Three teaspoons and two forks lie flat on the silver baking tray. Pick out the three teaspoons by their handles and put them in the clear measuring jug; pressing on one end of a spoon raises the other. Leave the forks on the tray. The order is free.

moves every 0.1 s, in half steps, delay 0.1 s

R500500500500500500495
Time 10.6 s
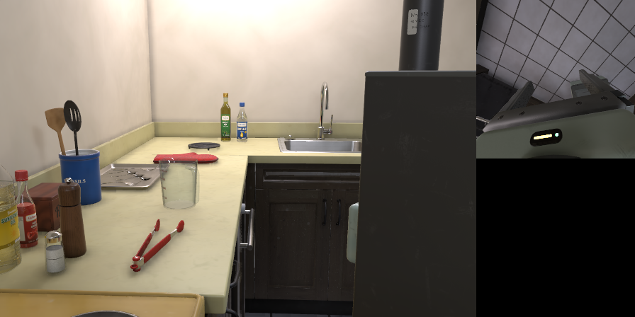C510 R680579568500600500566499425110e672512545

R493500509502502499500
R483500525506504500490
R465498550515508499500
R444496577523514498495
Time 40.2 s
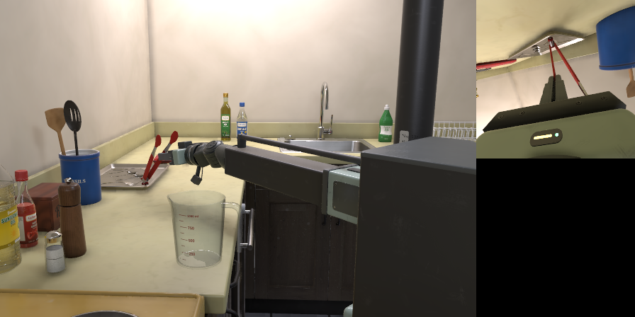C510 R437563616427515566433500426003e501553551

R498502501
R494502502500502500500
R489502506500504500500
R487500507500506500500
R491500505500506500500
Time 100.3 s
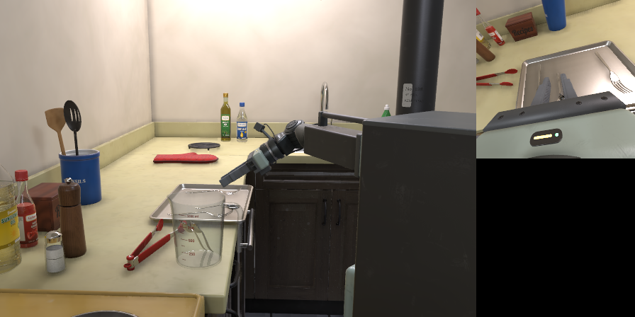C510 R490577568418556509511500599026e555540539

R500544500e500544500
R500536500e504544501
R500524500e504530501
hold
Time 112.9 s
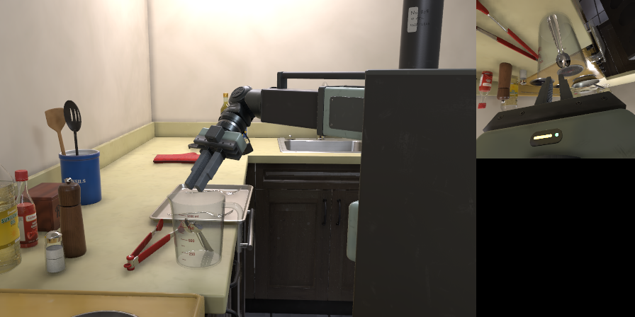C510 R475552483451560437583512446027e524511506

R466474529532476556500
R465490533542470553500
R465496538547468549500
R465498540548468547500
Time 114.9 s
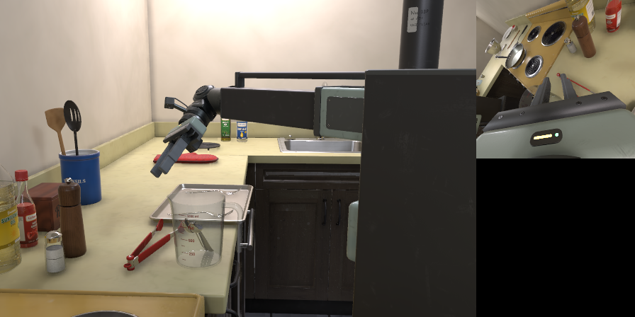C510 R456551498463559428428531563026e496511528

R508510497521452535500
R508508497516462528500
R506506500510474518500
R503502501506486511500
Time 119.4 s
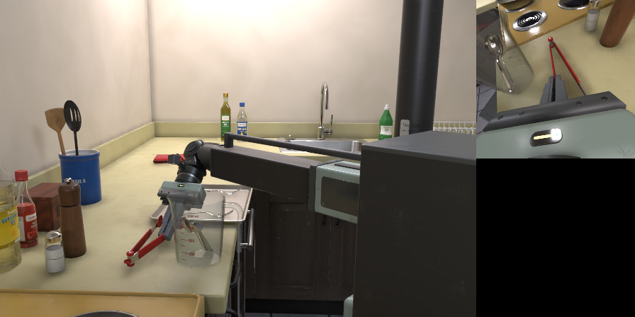C510 R457590497474562426406500533004e491549529

R500442500e504456505
R500444500e504456505
R500446500e503456503
R500450500e503456501
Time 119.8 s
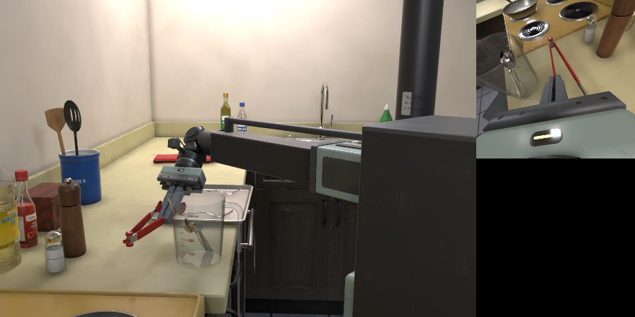C510 R457579497474561425406500533004e492539529

R500450500e503456501
R500450500e502456499
R500448500e503456501
R500448500e503456501
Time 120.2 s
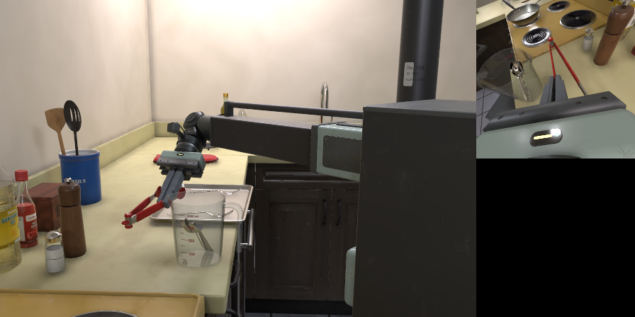C510 R457569497474561425406500533004e492529529

R500450500e502456499
R502452499e502456499
R502450499e502456499
R500452500e502456499
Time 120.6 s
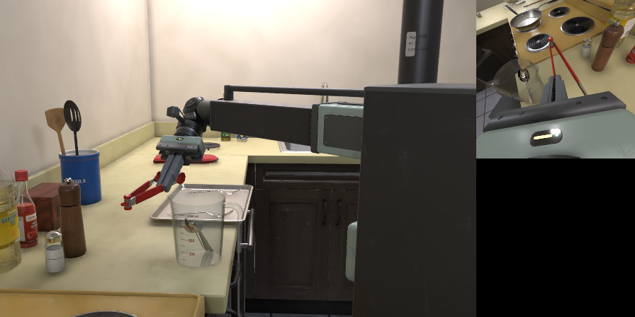C510 R457558497474561425406500533004e492517529

R500460500e499456496
R500472500e501468496
Re501486497
hold
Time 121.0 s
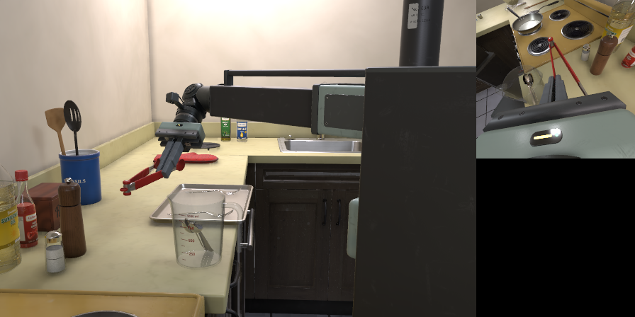C510 R457552497474562426406500533004e491510529

hold
hold
R505492507495508498500
R512482515489518493500
R521470529479532488500
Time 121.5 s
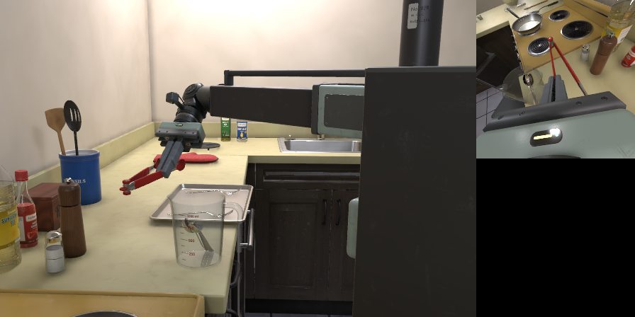C510 R458551498473561426407502535004e492510529

R526460538469544483500
R530458544463552479500
R534460548462554477500
R533462546461552473500
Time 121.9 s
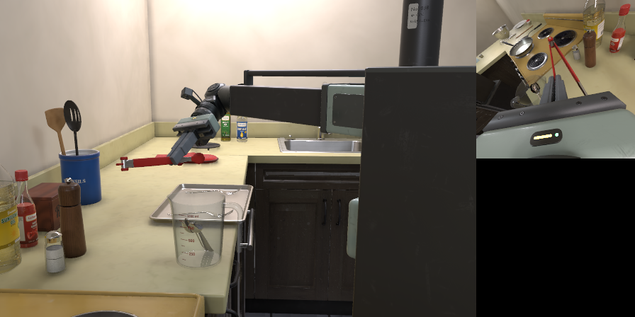C510 R464543507454549426427526563003e512510537

R532464544458550472500
R532468544457548473500
R534468543457546473500
R535470541455544473500
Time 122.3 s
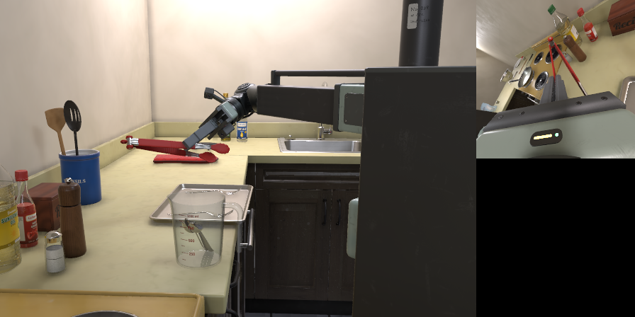C510 R471536517436539434462559571003e528510540

R537474538453544474500
R539474537451544475500
R540476535449542475500
R544478534447540476500
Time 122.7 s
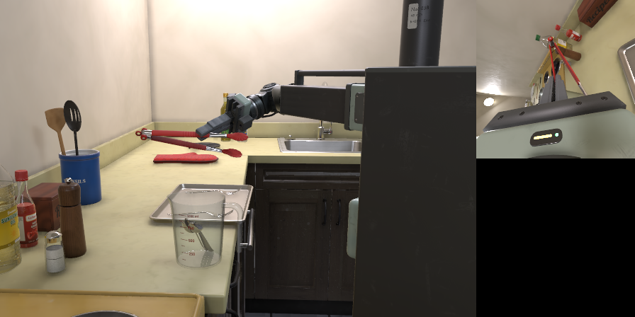C510 R479531525422531445498586551003e544510540

R545478531446540479500
R545478527445540481500
R547480524445540483500
R549482519443538484500
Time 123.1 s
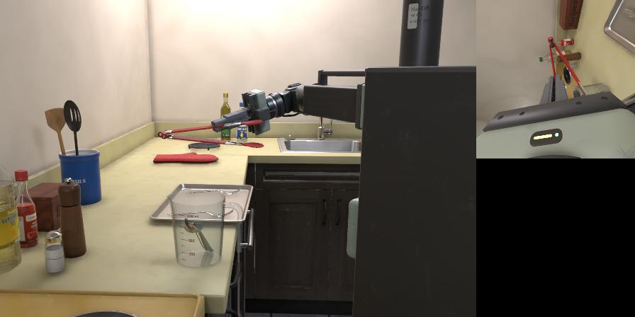C510 R489527532412525460523597510003e559510535

R550482516442536486500
R551482514441536489500
R553484507439534490500
R558486501438532492500
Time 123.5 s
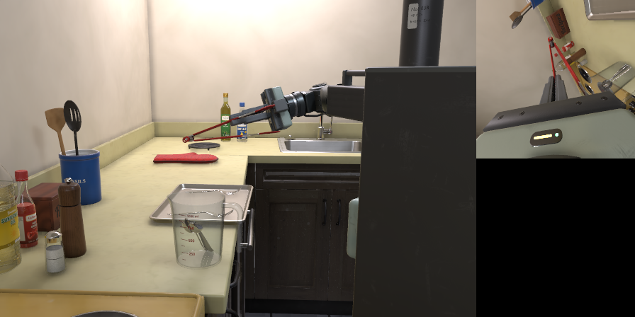C510 R498524535406520474529590467003e569510529

R561488498438532492500
R565492492436530493500
R567492487435528495500
R566492483435526497500
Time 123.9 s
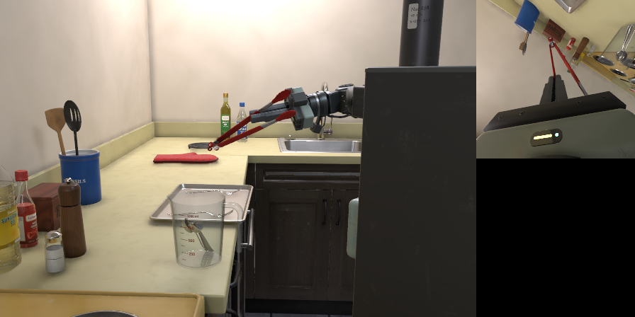C510 R512522535402517488520562424004e583510519

R564494478436524499500
R559496475441522500500
R551498476449518501500
R536498481464512500500
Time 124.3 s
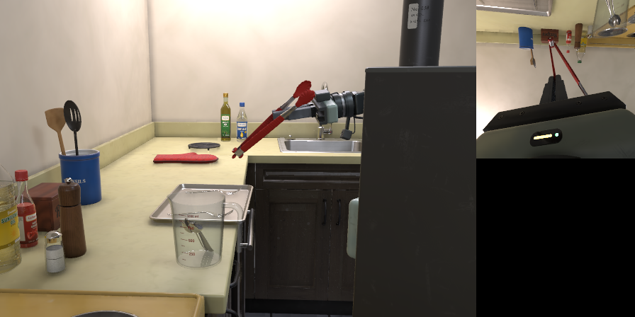C510 R527521530401515500502515401004e598510504

R521498488477508502500
R509500495489504500500
hold
hold
